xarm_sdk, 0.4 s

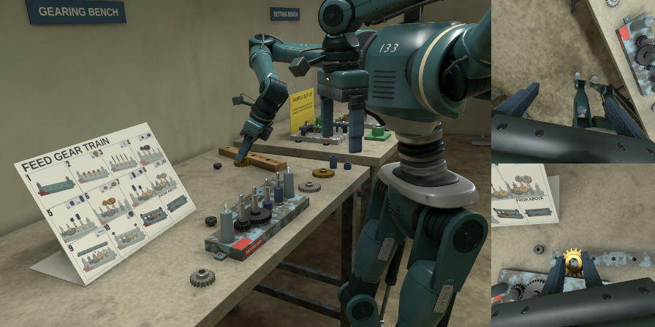R 435 -166 167, 42 -24 -87, -48 -88 1, 27. L 324 261 307, 0 0 -100, 0 -100 0, 110. Base. Camera 618 923 492, -17 -94 -30, -98 19 -6
right.set_servo_cartesian([435.2, -166.3, 166.9, 179.6, -29.1, -28.2])
right.set_gripper_position(208)
left.set_servo_cartesian([324.4, 261.1, 306.7, 179.9, 0.0, 0.0])
left.set_gripper_position(850)
base.move(0.0, 0.0, 0.0)

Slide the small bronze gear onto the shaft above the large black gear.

right.set_servo_cartesian([407.2, -118.2, 181.2, 179.3, -28.7, -27.1])
right.set_gripper_position(0)
left.set_servo_cartesian([324.3, 261.2, 307.1, 180.0, 0.0, 0.0])
base.move(-0.1, 0.0, 0.0)
